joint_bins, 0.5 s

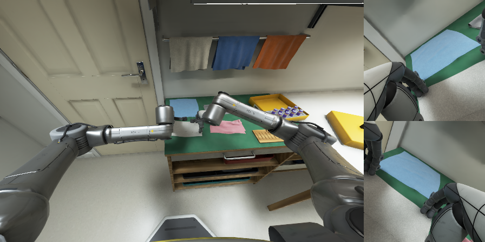R joints 48 48 -48 109 -146 78 -115, 620 -139 18, 6 6 -100, 100 -4 6, 59, tips 12 12 134, 25 87 136, 7 87 135, -12 88 131. L joints 59 34 -75 110 23 -85 91, 640 23 18, 7 -3 -100, -100 -3 -6, 58, tips 12 -13 134, 25 -87 136, 7 -87 135, -11 -88 131. Torso joints 663. Base. Head -4 45. Camera 136 -6 563, 70 -4 -71, -6 -100 0

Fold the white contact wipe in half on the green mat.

127 129 127 135 123 131 132 167 128 125 128 128 131 128 128 131 128 128 131 128 126 129 127 133 124 125 130 183 128 132 128 127 127 127 128 124 129 128 124 128 128 128 128 128 128 128
